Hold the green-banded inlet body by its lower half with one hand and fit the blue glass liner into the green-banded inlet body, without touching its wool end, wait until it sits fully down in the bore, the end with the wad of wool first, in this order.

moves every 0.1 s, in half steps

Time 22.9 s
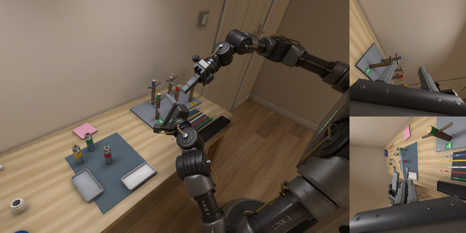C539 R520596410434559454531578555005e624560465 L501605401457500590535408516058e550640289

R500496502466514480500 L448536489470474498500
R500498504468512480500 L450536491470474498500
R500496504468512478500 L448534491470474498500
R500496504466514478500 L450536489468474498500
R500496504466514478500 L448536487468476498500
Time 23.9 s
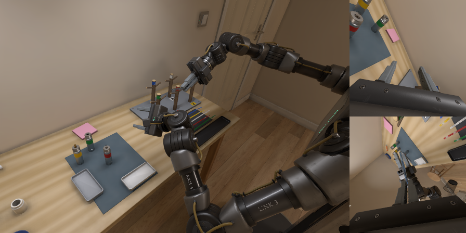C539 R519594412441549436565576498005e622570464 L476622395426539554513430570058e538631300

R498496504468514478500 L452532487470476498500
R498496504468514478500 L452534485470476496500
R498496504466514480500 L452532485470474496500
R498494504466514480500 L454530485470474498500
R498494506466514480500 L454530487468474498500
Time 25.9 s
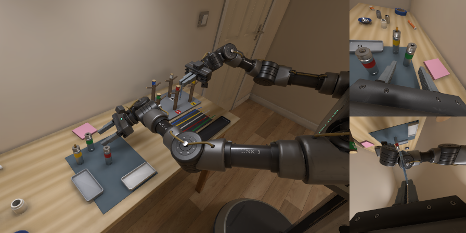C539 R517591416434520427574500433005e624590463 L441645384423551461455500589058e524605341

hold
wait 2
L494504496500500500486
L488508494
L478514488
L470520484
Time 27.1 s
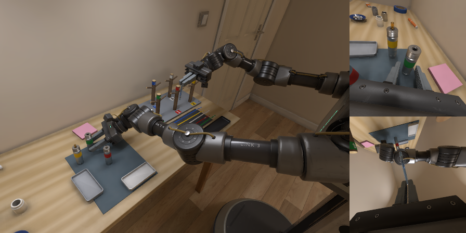C539 R517591416434520427574500433005e624590463 L430652378423551461455500589038e525602348

L488508494
L494504496
hold
hold
L502500500500500502462
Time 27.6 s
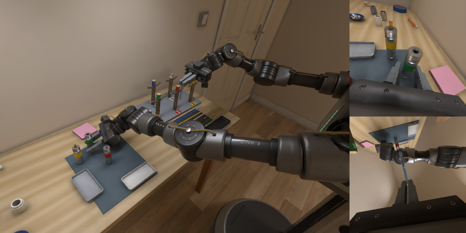C539 R517591416434520427574500433005e624590463 L428653377423551461455500589038e526602350

hold
L500500500
hold
hold
hold
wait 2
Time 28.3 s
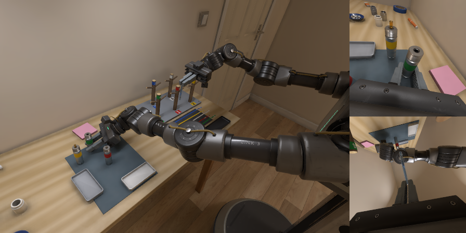C539 R517591416434520427574500433005e624590463 L429653377423550461455500589025e526602350

L500492500
L500484500
L500460500
L504438500500500500500
L514418506500504500500
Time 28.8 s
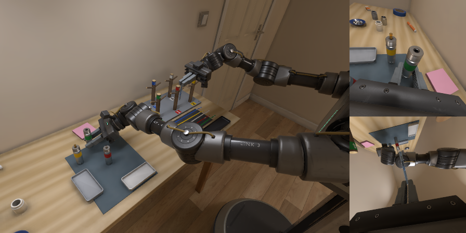C539 R517591416434520427574500433005e624590463 L429646378423550461455500589025e524600346

L526418512500510500500
L550434525500520500500
L574460537500528500500
L597482547500536500500
L605494551500538500500
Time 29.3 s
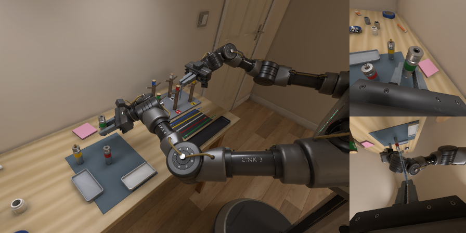C539 R517591416434520427574500433005e624590463 L444635385416551478475500597025e521604330

L613498555500542500500
L613500555500542500500
R502500500 L615500557500542500500
L615502557498542500500
L617502557498542500500
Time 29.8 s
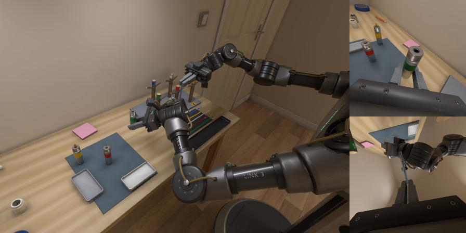C539 R517591416434520427574500433005e624590463 L471635398414550508509500600025e527618322

L617502557500542500500
L617500557500542500500e532548494
L617500557500542500500e532544498
L619502556500544500500e534544504
L619502556500544500500
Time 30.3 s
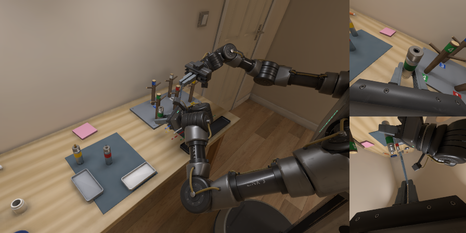C539 R517591416434520427574500433005e624590463 L499636412422551537543500590025e535630322

R502506500 L607500549500538500500
R500514500 L591500543500532500500
R500522500 L562500529502522500500
R500524500 L536498518502512500500
R502520498500500498500 L516500506500506500500
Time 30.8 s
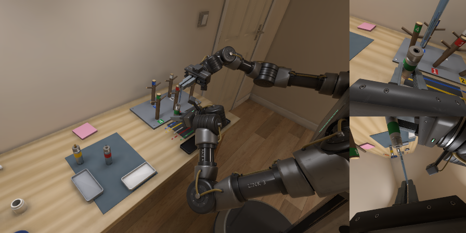C539 R517595416434520427574500433005e624592462 L515636419431550552560500580025e541636325

R502512500
R502504500
hold
hold
L500498500
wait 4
R498502500
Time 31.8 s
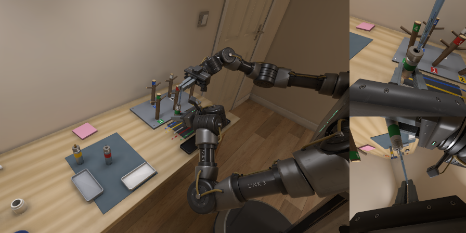C539 R517596416434520427574500433005e624593462 L515636419431551552560500580025e542637325

R498504500
R498506500
R498506500
R500508500
R500506500
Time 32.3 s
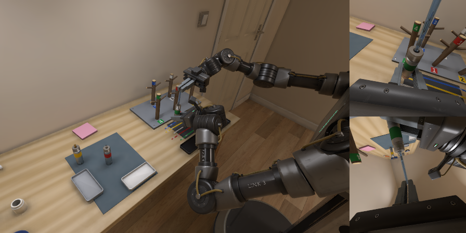C539 R517598416434520427574500433005e624593461 L515636419431551552560500580025e542637325

R502506500
R500504500
hold
hold
R502500500
hold
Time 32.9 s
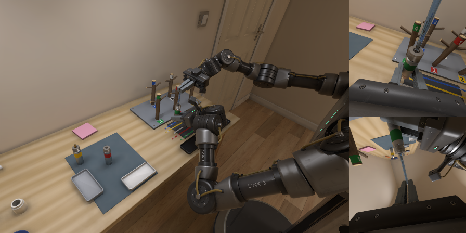C539 R516599416434520427574500433005e624593461 L515636419431551552560500580025e542637325

hold
R500504500
R500512500
R502526500
R502534500
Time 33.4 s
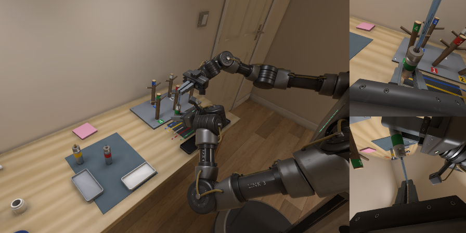C539 R517602416434520427574500433005e624594461 L515636419431551552560500580025e542637325

R502540500
R500540500
R500542498
R502542498
R502540500
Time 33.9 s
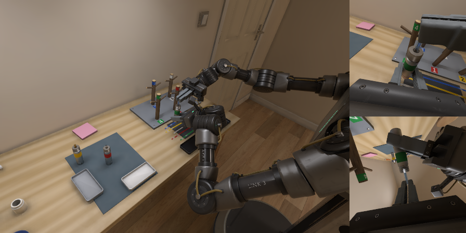C539 R516610416434519427574500433005e625599460 L515636419431551552560500580025e542637325

R502530500
R500520500
R502514500
hold
R502504500
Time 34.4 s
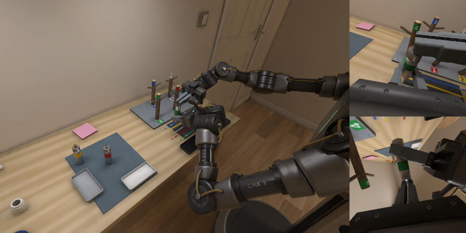C539 R517615416434520427574500433005e625601459 L515636419431551552560500580025e542637325

hold
hold
R500502500500500500510
R500502500500500500509
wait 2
R502496500502500500510
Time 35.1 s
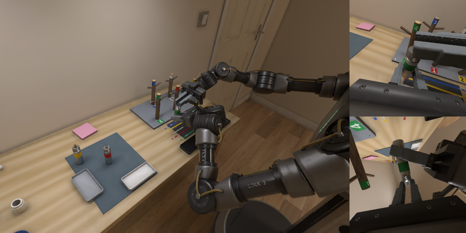C539 R516615416434519427574500433014e625601459 L515636419431551552560500580025e542637325

R502490500
R508476508500500500515
R518462520
R534450536e533494546
R547444549
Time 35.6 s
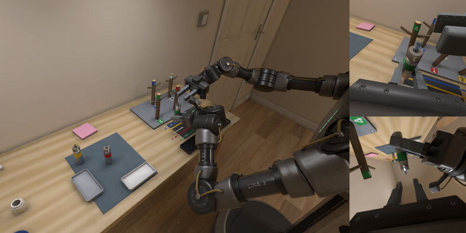C539 R519609419434520427574500433030e628600463 L515636419431551552560500580025e542637325

R549448551
R539458540
R524474522
R510488510
hold
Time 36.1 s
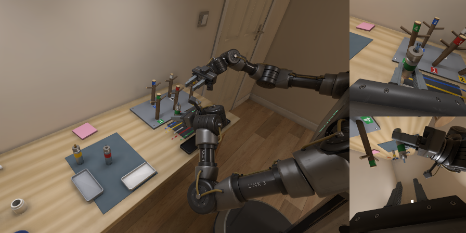C539 R527600428434520427574500433030e634598472 L515636419431551552560500580025e542637325

hold
hold
L486498492500494500500
L468496484500488500500
L438496471502478500500
L415496461502470500500
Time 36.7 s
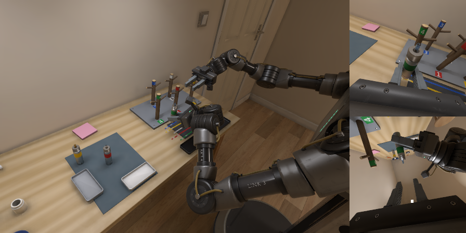C539 R527600428434520427574500433030e634598472 L509636417428551547554500584025e540635324

L397496451500464500500
L391496447500460500500
L389494445500458500500
L387494445500458502500
L387496445500458500500
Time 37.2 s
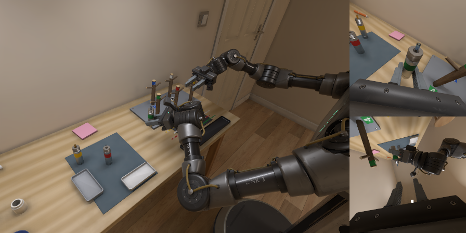C539 R527601428434520427574500433030e634598472 L483635405417551521525500597025e531625321

L389496443500458500500
L391496445500460500500
L391494445500460502500
L391494445500458502500
L393494445500458500500
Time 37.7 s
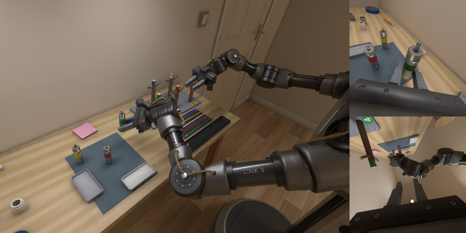C539 R527601428434520427574500433030e634598472 L459635393414550495494500600025e524612324

L395496447500460500500
L397498449500460500500
L407506455500464500500
L423518461500470500500
L450542475500480502500
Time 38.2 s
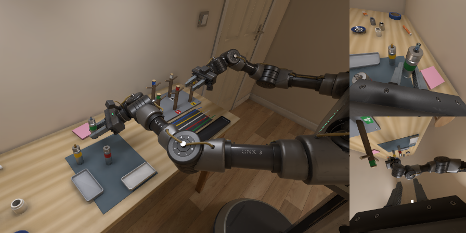C539 R527601428434520427574500433030e634598472 L434636380421551467462500592025e521599338

L472560486500488502500
L490568496
L498562500
L504548504
L504530504
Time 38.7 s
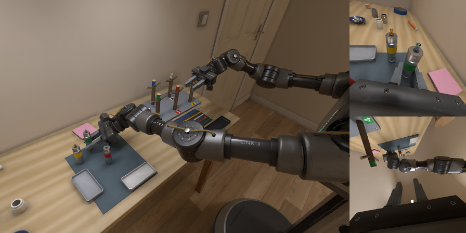C539 R527601428434520427574500433030e634598472 L428651377423551461454500589025e525601348

L504516504
L502508502
hold
hold
hold
L502502500500500500513
